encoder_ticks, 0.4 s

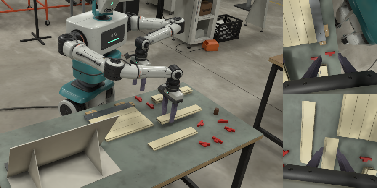R joints 87 10 -96 64 -90 83 -13, 545 -43 52, 0 -1 -100, -92 38 0, 55. L joints 96 25 -97 129 91 -83 -9, 289 62 97, 0 0 -100, -92 38 0, 68. Torso joints 392. Base. Camera 1138 -1344 1006, -44 74 -50, 84 54 8
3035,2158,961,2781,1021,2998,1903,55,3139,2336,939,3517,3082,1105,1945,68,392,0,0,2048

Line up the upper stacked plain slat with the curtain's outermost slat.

3019,2158,954,2781,1010,2978,1904,44,3139,2337,939,3517,3082,1106,1945,68,392,0,0,2048
